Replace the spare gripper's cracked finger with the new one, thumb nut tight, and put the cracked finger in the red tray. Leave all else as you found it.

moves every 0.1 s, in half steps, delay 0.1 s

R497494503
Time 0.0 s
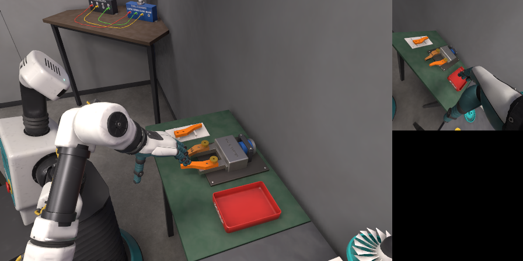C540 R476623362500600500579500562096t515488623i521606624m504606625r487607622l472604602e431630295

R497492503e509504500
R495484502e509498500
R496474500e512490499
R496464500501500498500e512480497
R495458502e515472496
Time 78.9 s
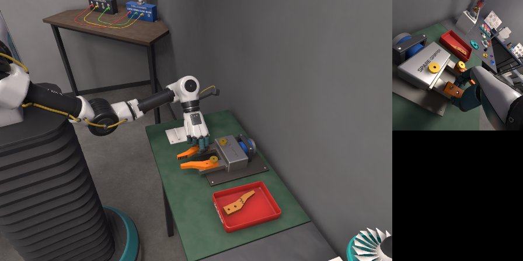C540 R503672432500600499532499405022t514528624i523565625m506565625r490543555l478542551e421633426

hold
Rt501521494i499489497m500490497
Rt500507498i500496499m500497499
Rt500499500i500501500m500501500
Rt500497500i500503500m500503500
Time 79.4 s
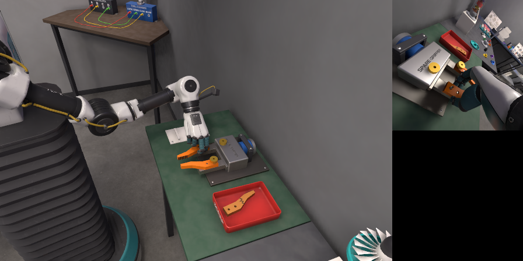C540 R503672432500600499532499405023t514527624i524565625m506565625r490543555l478542551e421633426

Rt500496500i500505500m500505500
R497498501t501493500i500508500m500508500r500498504l500499504
Rt501495500i500506500m500506500l500499503
Ri500503500m500503500r500498507l501498505
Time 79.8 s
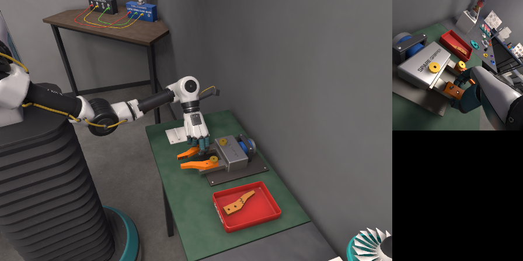C540 R503672432500600499532499405034t514522624i524571625m506571625r490542556l478541551e421633426

R497494501r500500504l500499502
R497480501r500500502l500500502
R497464501500498500500r500500502l500500502
R500452500500492500500
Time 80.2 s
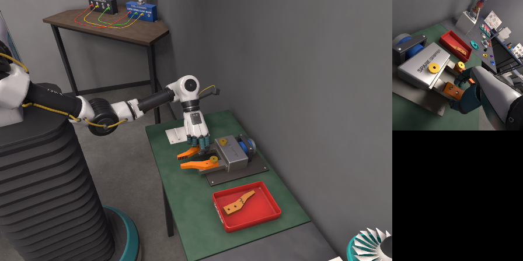C540 R503671432500600499532499405040t515519624i524574625m506574625r490541563l478540556e421633426

R504450502500478500500r500500502
R512462503500452500500r500500502l501500502
R517478506500426500500
R521490503500408500500
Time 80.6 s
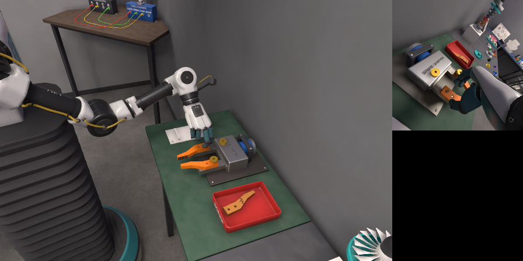C540 R505663433500600500554500416040t515519624i524574625m506574625r490541565l478539559e420634425

R524494505500402500500
R524496505500398500500
R526494505500398500500
R526494505501398498500
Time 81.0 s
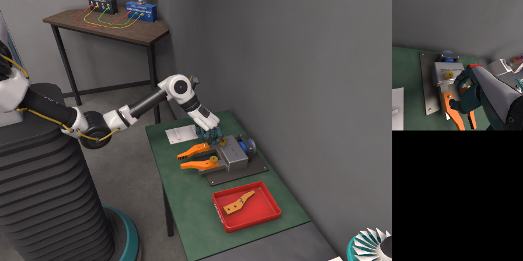C540 R509662433500600499592500461040t515519624i524574625m506574625r490541566l479540559e416641418

R526494505503398499500
R526494505502398501500
R526492505502398501500
R525494507502398501500
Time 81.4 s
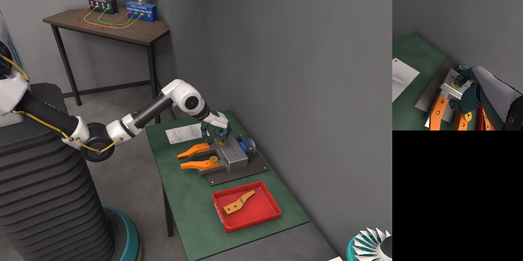C540 R515662434500600499595500531040t515519624i524574625m506574625r490541566l479540559e421642405

R523494506502398501500
R522492506502404501500
R522492504502412501500
R516494503502428501500
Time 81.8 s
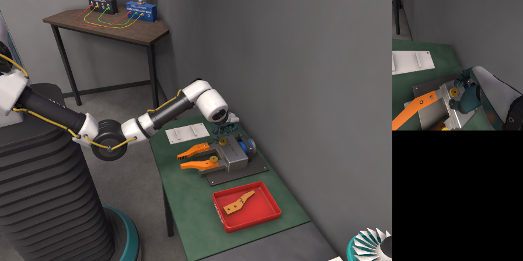C540 R521661435500600499552501585040t515519624i524574625m506574625r490541566l479540559e435632397

R512494503502446501500
R503494503502466501500
R499494502
hold
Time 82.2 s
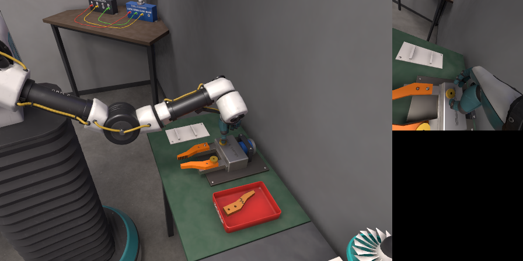C540 R524661436500600500513500599040t515519624i524574625m506574625r490541566l479540559e445618399

hold
hold
hold
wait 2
R495504502
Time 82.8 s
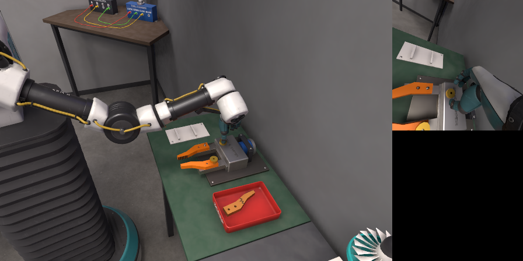C540 R524661436500600500513500599040t515519624i524574625m506574625r490541566l479540559e446617400

R495514502
R496522500
R497520501
R497518501
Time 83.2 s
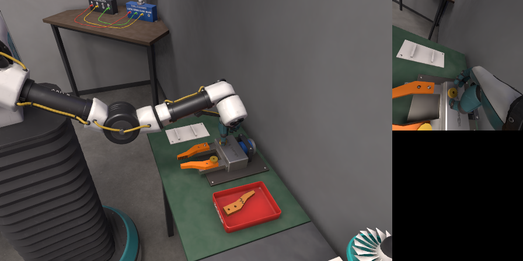C540 R524664436500600500513500599040t515519624i524574625m506574625r490541566l479540559e446618400

R497514501
R496508500
hold
hold
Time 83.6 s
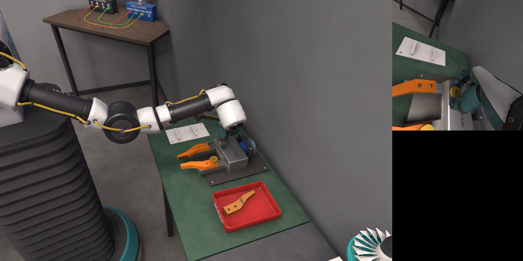C540 R524668436500600500513500599040t515519624i524574625m506574625r490541566l479540559e446618400

hold
Rt500505500i500495500m501495500
hold
Ri500495500m500495500
Rt500504500i500495500m500495500
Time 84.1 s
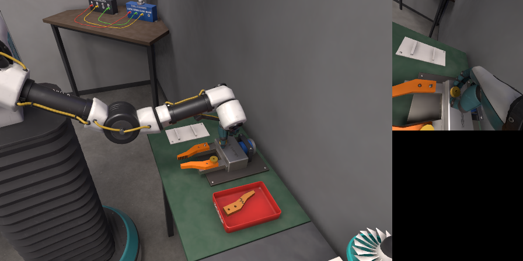C540 R524668436500600500513500599033t515523624i524570625m507570625r490541566l479540559e445618400

Ri500495500m500495500
Rt500504500i500495500m500495500
Rt500504500i500495500m500495500
Rt500499500i500499500m500497500
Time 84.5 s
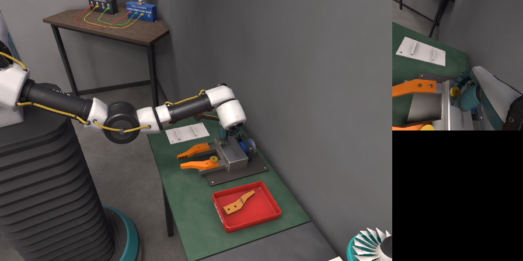C540 R524668436500600500513500599023t515526624i524564626m506564626r490541566l479540559e445618400

Rt500506499i499497499m500497499
Rt501513497i499494498m500495498r500500497l500500498
Rt502519494i499492497m499493496
Rt501517495r500500497l501500497
R497488501500498500500t501518495i499490497m499491496r500500497
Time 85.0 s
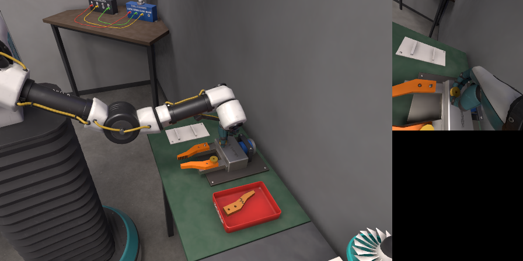C540 R524668436500600500513500599020t515528624i524563625m506563625r490541564l479540558e445618400

R496476500t501517495m500491497l501501498
R489468499501488498500r500500497l500500498
R474472499500470500500
R460478497500448500500r500501497l500500498
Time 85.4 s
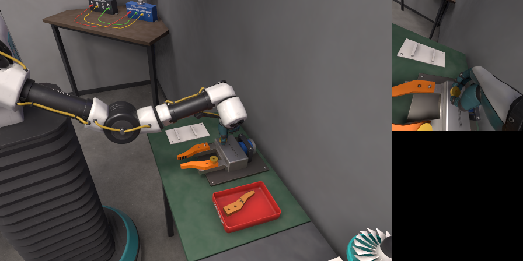C540 R524665436500600500512500599020t515528624i525562625m506563625r490541561l479540555e446618400

R447488496500430500500
R441496495500420500500r500501498l500501498
R438498496499420502500
R447500496499434502500r500501498
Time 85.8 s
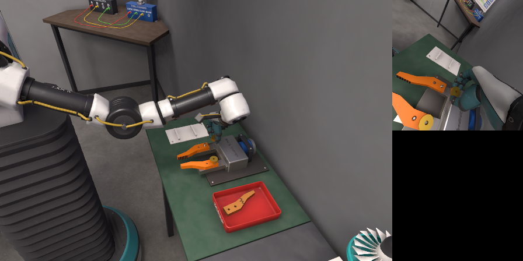C540 R515663435501600500466500594020t515528624i525562625m506563625r490541558l479540553e448614402

R464506497499456502500l500501499
R480506500500478500500
R489502499500492500500
hold
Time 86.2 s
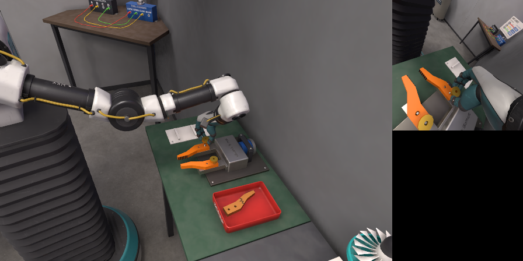C540 R508664434500600500437500578020t515528624i525562625m506563625r490542556l478541551e448611406

hold
hold
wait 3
R496500500499500502500
R496504500
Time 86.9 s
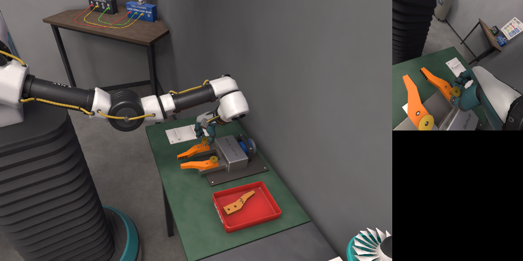C540 R507664434500600500436500577020t515528624i525562625m506563625r490542556l478542551e448611405

R496506500
R496508500
R496506500
R496506500
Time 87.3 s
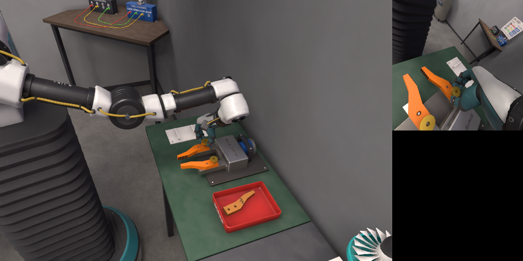C540 R507666434499600500436500577020t515528624i525562625m506563625r490542556l478542551e449609406

hold
hold
hold
R497500501500520500500
